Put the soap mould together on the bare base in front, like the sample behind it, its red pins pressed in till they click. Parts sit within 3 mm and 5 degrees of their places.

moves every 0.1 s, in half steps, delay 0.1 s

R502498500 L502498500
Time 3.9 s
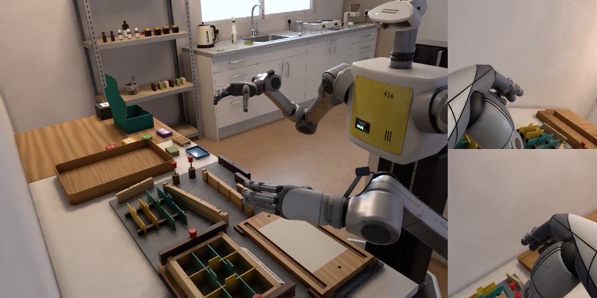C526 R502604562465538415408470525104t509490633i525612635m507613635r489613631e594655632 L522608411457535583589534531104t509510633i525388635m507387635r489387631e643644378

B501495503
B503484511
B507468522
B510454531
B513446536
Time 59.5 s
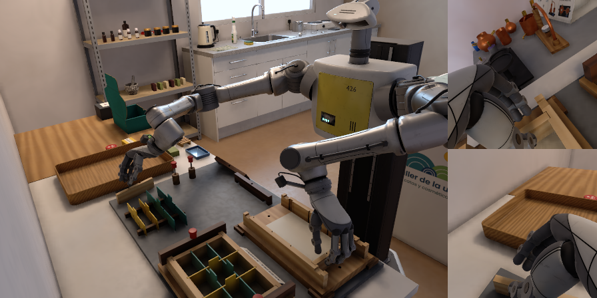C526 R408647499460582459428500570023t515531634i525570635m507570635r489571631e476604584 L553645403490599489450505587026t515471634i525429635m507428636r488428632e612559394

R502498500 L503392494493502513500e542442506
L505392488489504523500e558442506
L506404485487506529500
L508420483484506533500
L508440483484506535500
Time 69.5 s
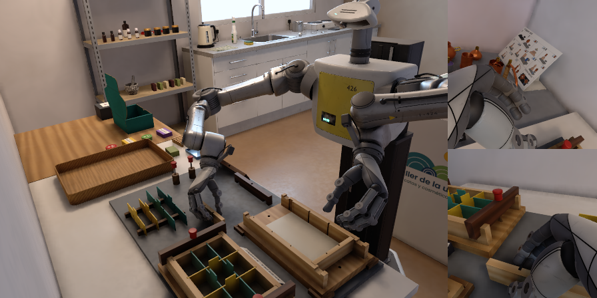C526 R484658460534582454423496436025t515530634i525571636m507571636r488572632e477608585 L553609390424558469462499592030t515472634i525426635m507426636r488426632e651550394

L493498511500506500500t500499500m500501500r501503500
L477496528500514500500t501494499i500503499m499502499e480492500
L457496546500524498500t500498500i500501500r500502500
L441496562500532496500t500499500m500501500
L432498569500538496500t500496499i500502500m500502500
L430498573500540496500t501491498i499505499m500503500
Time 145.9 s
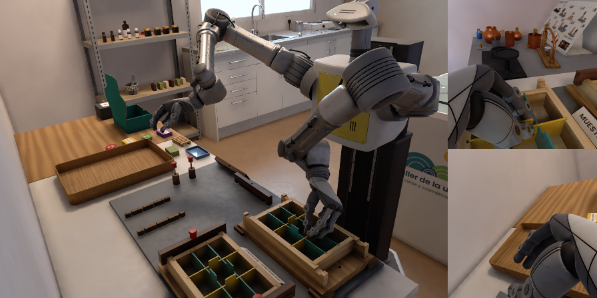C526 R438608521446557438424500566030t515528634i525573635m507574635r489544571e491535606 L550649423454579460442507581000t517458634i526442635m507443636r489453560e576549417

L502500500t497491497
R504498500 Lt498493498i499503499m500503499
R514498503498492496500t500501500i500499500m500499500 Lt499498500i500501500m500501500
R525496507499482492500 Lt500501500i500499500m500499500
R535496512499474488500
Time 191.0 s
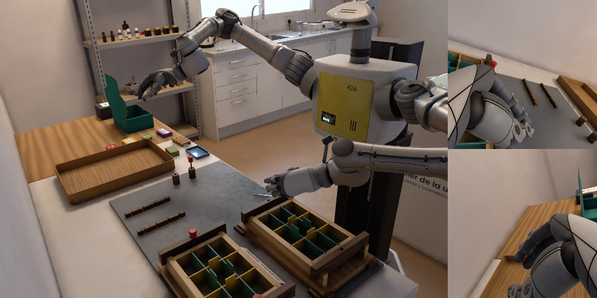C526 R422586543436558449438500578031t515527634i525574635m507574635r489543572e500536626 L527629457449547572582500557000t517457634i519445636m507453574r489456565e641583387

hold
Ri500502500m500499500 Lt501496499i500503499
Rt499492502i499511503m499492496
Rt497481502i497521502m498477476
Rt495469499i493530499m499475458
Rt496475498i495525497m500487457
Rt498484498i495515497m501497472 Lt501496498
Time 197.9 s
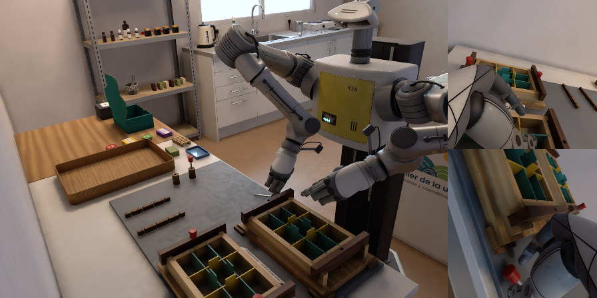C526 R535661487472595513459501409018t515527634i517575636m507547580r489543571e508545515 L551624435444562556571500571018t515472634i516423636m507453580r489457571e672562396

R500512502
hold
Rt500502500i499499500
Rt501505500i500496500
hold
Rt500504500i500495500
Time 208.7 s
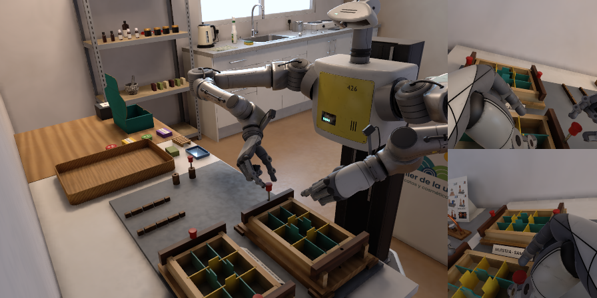C526 R525628459544574449425499433017t515527634i516574636m507547580r489543571e474580574 L551624435444562556571500571018t515472634i516423636m507453580r489457571e673562396

R517484508529500525500e510420441
R519492510531498525500e517428433
R519494508531500525500
R517498506531500525500
R515502506527500525500
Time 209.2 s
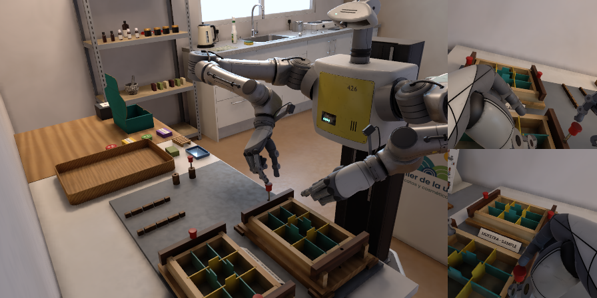C526 R529628461528591470425501434017t515527634i516574636m507547580r489543571e478563558 L551624435444562556571500571018t515472634i516423636m507453580r489457571e673562396

R512508505518498516500
R506514505507500507500
R502520504
R502524504
R502528502
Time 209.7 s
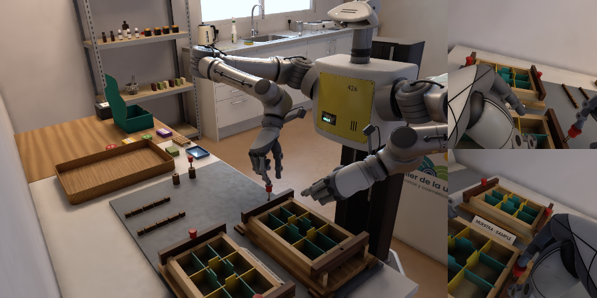C526 R530630462520595477425499433015t515527634i517571635m507547580r489543571e480561552 L551623435444562556571500571018t515472634i516423636m507453580r489457571e672562396

R502534500i499503500
R502534502i499503500
R502532504i499504501
R502528504i499504501
R502526502
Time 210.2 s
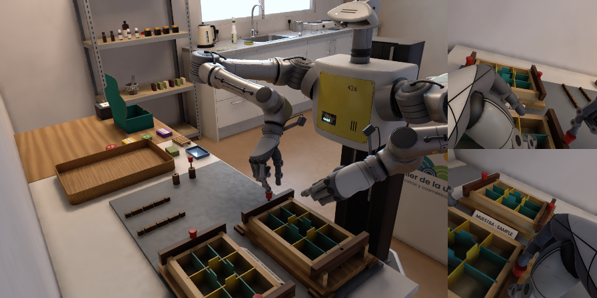C526 R530637462520595477425499433017t515527634i516573635m507547580r489543571e480566551 L551624435444562556571500571018t515472634i516423636m507453580r489457571e672562396

R502524502
R502520502
Ri499503501
hold
hold
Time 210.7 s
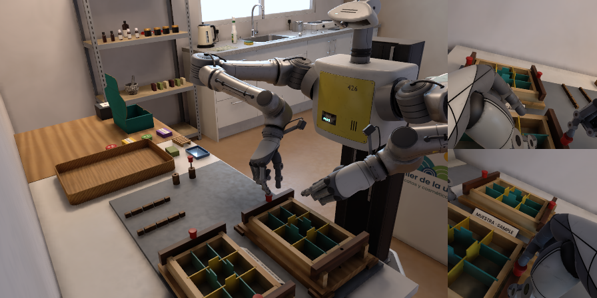C526 R530638462519595476425499433017t515527634i517573635m507547580r489543571e480567550 L552624435444562556571500571018t515472634i516423636m507453580r489457571e672562396

R502482504502500498500 Lt500501500
R500446504500500500500i499504502
R493410505498502498500i499501501
R489396511498506498500i500498500 L499496508
R480394518496510496500i501497499 L483496524496504498500
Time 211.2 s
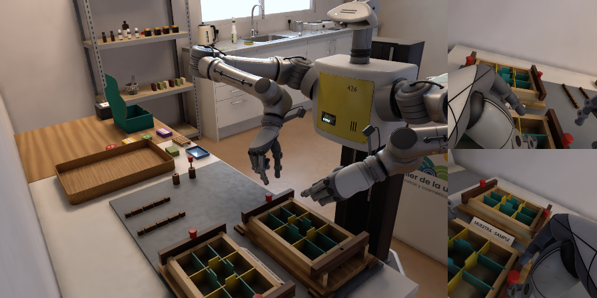C526 R528624463519595476424499435018t515527634i516576637m507547580r489543571e480557555 L551624435444562556571500571019t515473634i516423636m507453580r489457571e672563396

R469398523494514495500e504444557 L463498544494508495500
R459404530492518495500i500499499 L441498564491514491500e397516467
R452408533492520495500 L427498579489516491500e371516466
R448414539491524493500 L423496584489516491500e354514476
R443418542491526493500 L421496584487516491500
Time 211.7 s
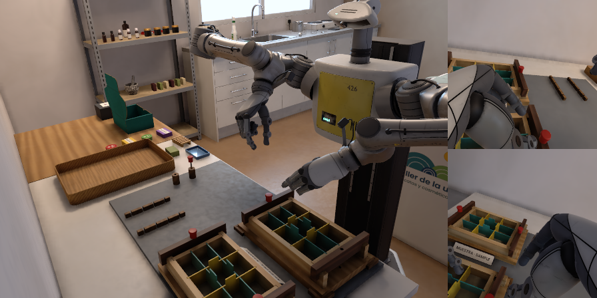C526 R518599469519592467414499448017t515527634i516574635m507547580r489543571e482545572 L537624451455569557578500562019t515473634i516423636m507453580r489457571e647566389

R439424548488528495500 L423496584487518491500
R434430549488530495500 L423496582487518493500
R430436551487532495500 L423496582487516493500
R428442553487534495500 L423496584487516493500e359490535
R428450555486534497500 L423496584487516493500e369488542
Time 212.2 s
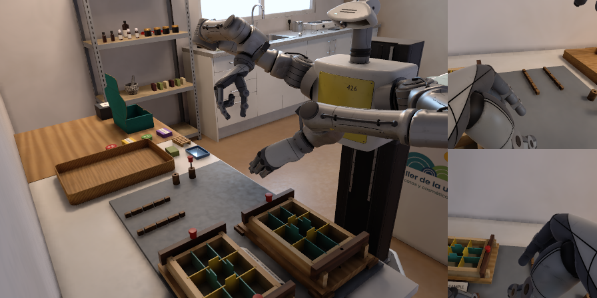C526 R500582481513587452404499473017t515527634i516574635m507547580r489543571e484542592 L517624471470579554587499549019t515473634i516423636m507453580r489457571e610566393

R430452553484534498500 L423496582487516495500e376486553
R430458551484534498500 L425498582487516495500e383486560
R430462551486534500500 L425496580487516495500
R430468551486534500500 L425496580486516497500
R432470549486534500500 L425496580486516497500
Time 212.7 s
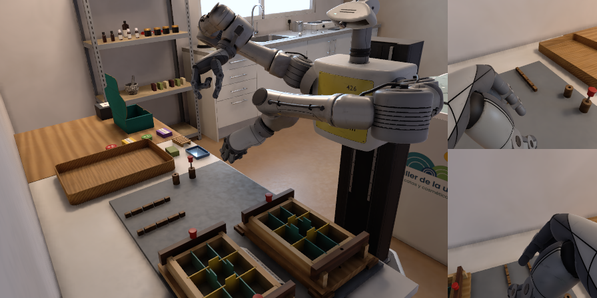C526 R479570495496579438400500506017t515527634i516574635m507547580r489543571e488542607 L495624494484587546594499534019t515473634i516423636m507453580r489457571e580562409

R430474549486534502500 L423496582486516497500
R432478549485534504500 L423496580486518497500
R432482549485536504500e511502527 L425498580486518499500
R433484547485536504500e512498523 L425498578486516499500
R433486547485534506500e508504521 L425504578486516500500
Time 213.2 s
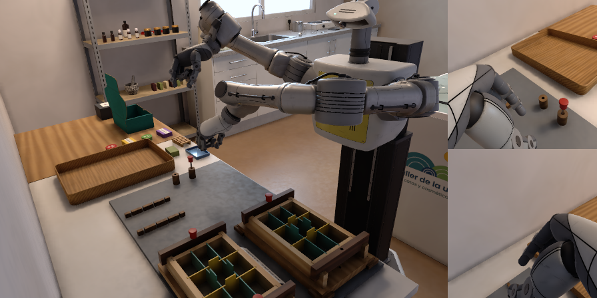C526 R461566506476571433406500533017t515527634i516574635m507547580r489543571e491542616 L477624513494593537598498521019t515473634i516423636m507453580r489457571e559562431

R435490547487534507500 L427514577488516501500
R433492547487534507500 L432534571488514501500
R433494545487534509500 L441552562490512501500
R437498544487534509500 L459558542494508501500
R446498538489530509500 L480552522498504504500
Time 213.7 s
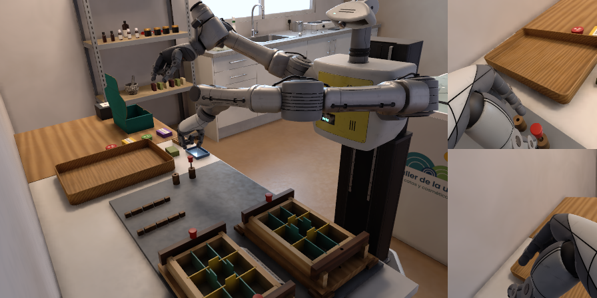C526 R442564519453560436419501559017t515527634i516574635m507547580r489543571e492545620 L462634530500596528600498509019t515473634i516423636m507453580r489457571e546571454

R470498521495518508500 L493530505
R493496505500508504500 L500510498500500502500
R504498498
R504498500
hold
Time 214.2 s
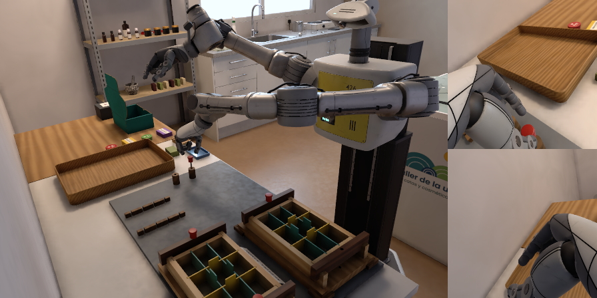C526 R437564522446558439425500566017t515527634i516574635m507547580r489543571e492545620 L460638531499596528600499508019t515473634i516423636m507453580r489457571e545573456

hold
R504498498 L504498498
R506496497 L504498496
hold
hold
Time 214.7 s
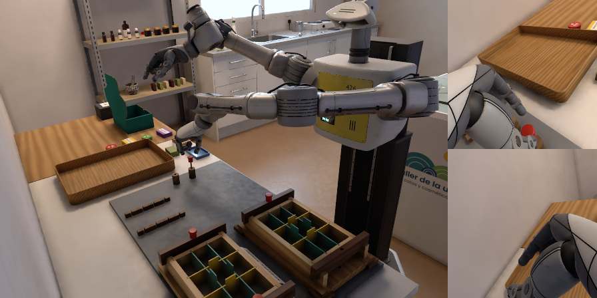C526 R437564522446558439425500566017t515527634i516574635m507547580r489543571e491545620 L460638530499596528600499508019t515473634i516423636m507453580r489457571e545573456

hold
L504516496
L505534494500498502500
L504540496
L504528498
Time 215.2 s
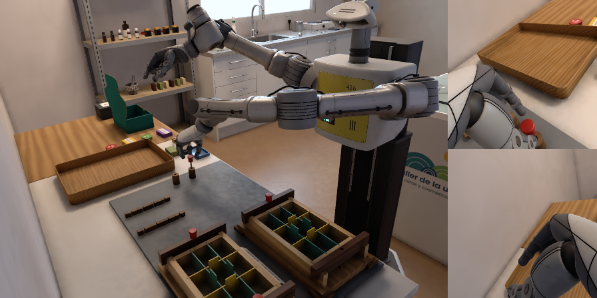C526 R437564521446558439425500566017t515527634i516574635m507547580r489543571e491545620 L460644530498596528600500509019t515473634i516423636m507453580r489457571e545576455

L504514500
hold
hold
Lt500499500i500503499
Lt501496500i500506499
Li500505500
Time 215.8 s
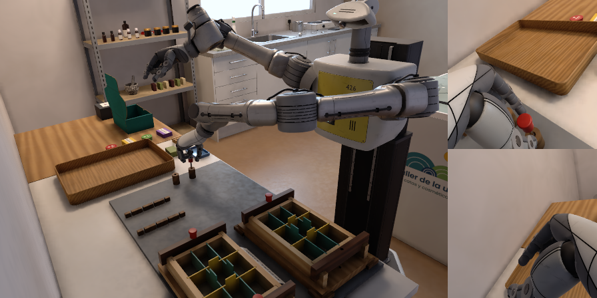C526 R437564522446558439425500566017t515527634i516574635m507547580r489543571e491545620 L460646530498596527600500509016t515472634i516426636m507453580r489457571e545577456

Lt501496500
Lt500497500i500503500
Lt500497500i500504500
Lt500497500i500504500
Lt501497500i501504500
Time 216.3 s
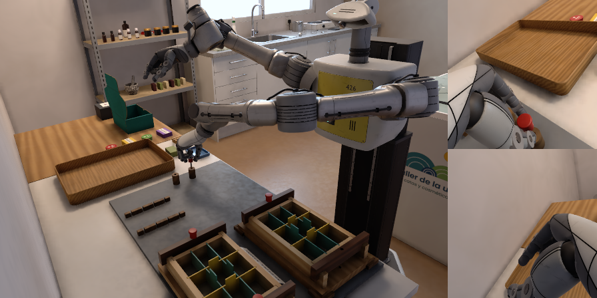C526 R437564522446558439425500566017t515527634i516574635m507547580r489543571e491545620 L460646530498596527600500509008t516466634i516432636m507453580r489457571e545577456

Lt501497500i501504500
Lt500499500
Lt500497499i500504498m500500499r500500499
Lt501493498i501508497m500500496r500500497
hold
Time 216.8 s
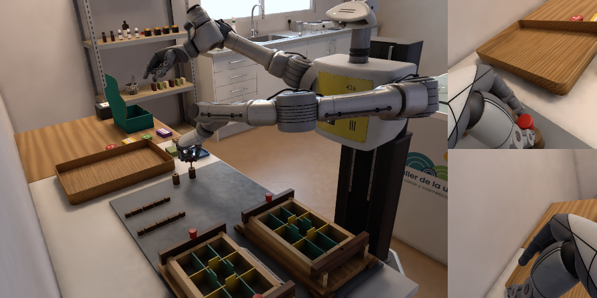C526 R437564522446558439425500566017t515527634i516574635m507547580r489543571e491545620 L460646530498596527600500509005t516465634i517435635m507453578r489457569e545577456

L502490500m500500496r500500497
L502478500i501507498m500500497r500500497
L504462498m500500497r500500497
L504452498t501493498i501508498m500500497r500500497
L504448500
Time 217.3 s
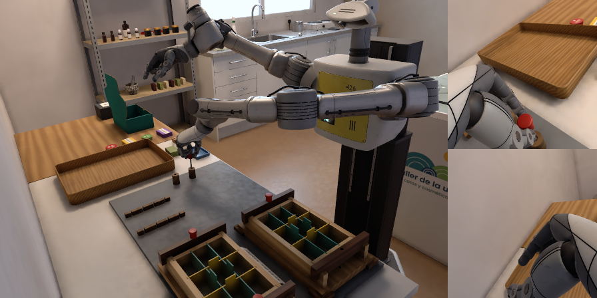C526 R437564522446558439425500566017t515527634i516574635m507547580r489543571e491545620 L460640530498596528600500509005t516465634i517435635m507452573r490457565e546573455

L504452500t501493498m500500497r500499497
L504468500
Lt501493498m500500497
Lt501493498m500499498r500499499
hold
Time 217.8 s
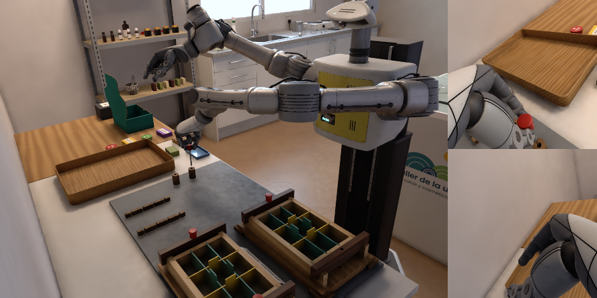C526 R437564522446558439425500566017t515527634i516574635m507547580r489543571e491545620 L461633530498596527600500509006t516465634i517435636m507451569r489454561e546570455

hold
Lr499499499
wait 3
L506474499
L511450493500498500500
L527432473500494500500
L544430450500488500500
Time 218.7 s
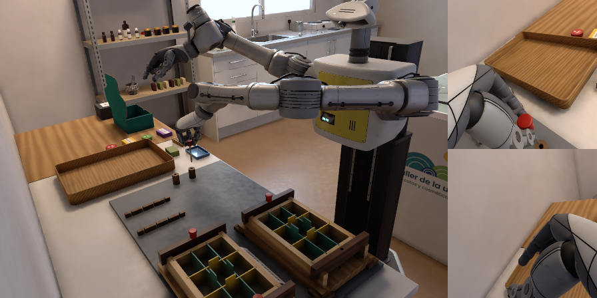C526 R437564522446558439425500566017t515527634i516574635m507547580r489543571e491545620 L463626528497596527599500511006t516465634i517435636m507451569r488454561e548565452

L560442430500484500500
L567460421500482500500
L571480415500482498500
L573492415500480498500
L573498415498480498500
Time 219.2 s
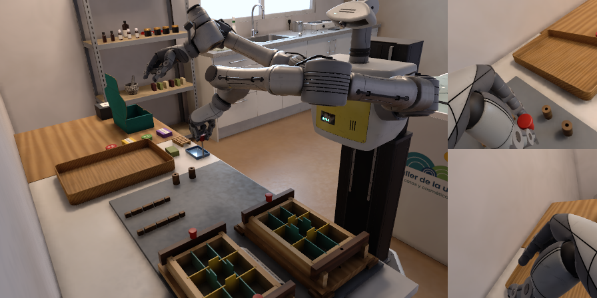C526 R437564521446558439425500566017t515527634i516574635m507547580r489543571e491545620 L478617509492596527596500526006t516465634i517435636m507451569r488454561e560553433

L574500413498480498500
L574500413500480498500
L574500411500480498500
L574498413498480498500e566482445
L574498413498480498500e570482447
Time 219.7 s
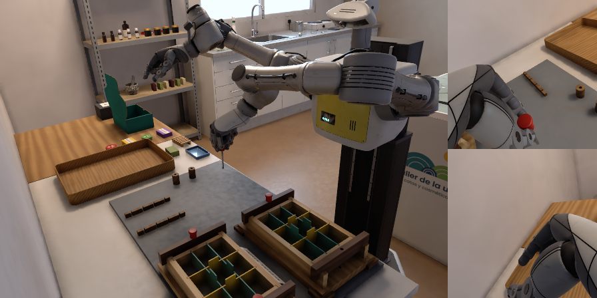C526 R437564521446558439425500566017t515527634i516574635m507547580r489543571e492545620 L496617487487596525590500543006t516465634i517435636m507451569r488454561e577547417

L573498415500480498500e574486450
L574500413500480498500
L574500413498480498500
L574500413498480498500
L574500413500480498500
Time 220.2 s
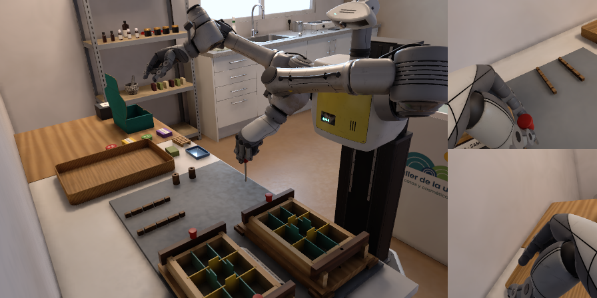C526 R437564521446558438425500566017t515527634i516574635m507547580r489543571e492545620 L514617465483596523581500558006t516465634i517435636m507451569r488454561e597545404

L573500415500480498500
L573500415500478498500e594498468
L574500413498478498500e595498474
L572498413500480498500e603502477
L571500415500480498500
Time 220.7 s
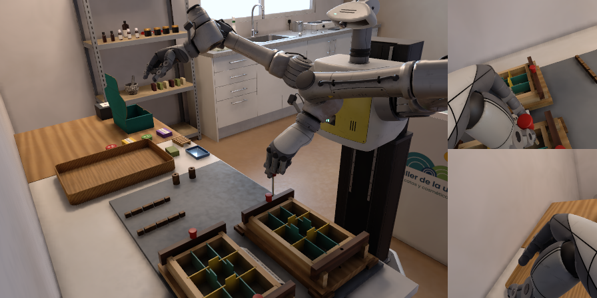C526 R437564521446558438425500566017t515527634i516574635m507547580r489543571e492545620 L532617443480596520569500572006t516465634i517435636m507451569r488454561e623545396

L573500415500480498500
L573500415498480498500
L571498415498480500500
L571498415500480500500
L571498417500480500500
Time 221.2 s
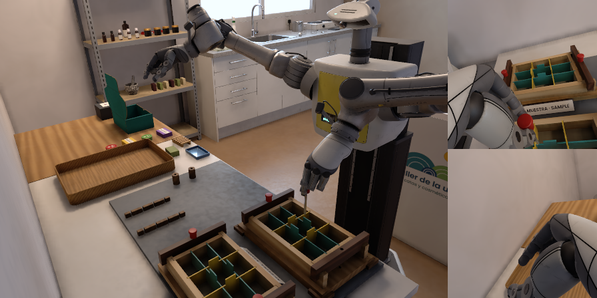C526 R438564521446558439425500566017t515527634i516574635m507547580r489543571e492545620 L552617419477596516554499584006t516465634i517435636m507451569r488454561e651548395

L571502419500480498500e591508518
L564512426500482498500
L553522435498484500500
L535532459498488500500
L516532484
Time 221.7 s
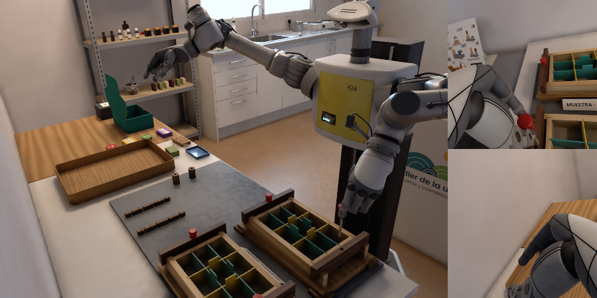C526 R438564521446558439425500566017t515527634i516574635m507547580r489543571e492545620 L564621404475596513543499590006t516465634i517435636m507451569r488454561e670551399

R500500502 L504520498
hold
hold
L502498502
hold
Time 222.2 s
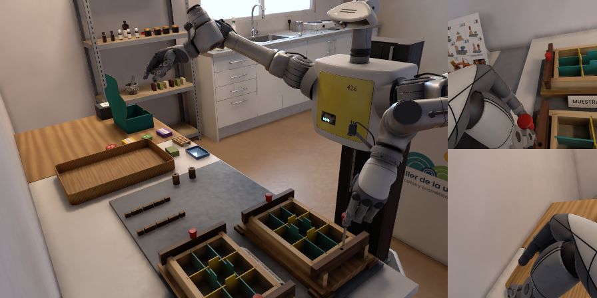C526 R438564521446558439425500566017t515527634i516574635m507547580r489543571e491545620 L565624403475596512542499591006t516465634i517435636m507451569r488454561e670552398

hold
L500498502
L498498502
hold
Lt502492498i500507498
hold
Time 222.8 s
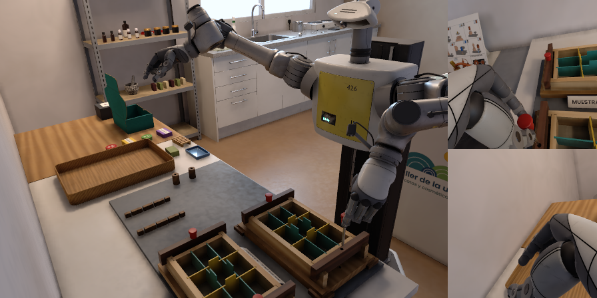C526 R437564521446558439425500566017t515527634i516574635m507547580r489543571e491545620 L564624403475596512542499591006t516465634i517435636m507451569r488454561e669552398

hold
L502504502
L502508502
L502508502502500502500
L502504500
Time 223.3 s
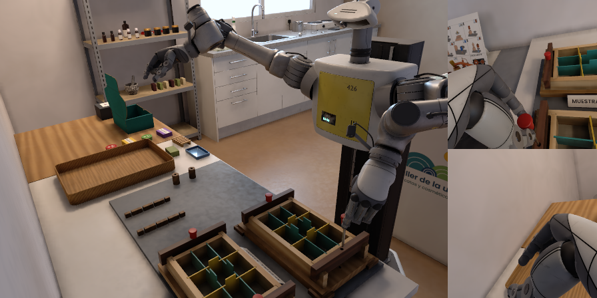C526 R437564521446558439425500566017t515527634i516574635m507547580r489543571e491545620 L564625404475596513542499591005t516465634i517435636m507451569r488454561e669552398

L502504500
L502508500
L502510502
L502508502
hold
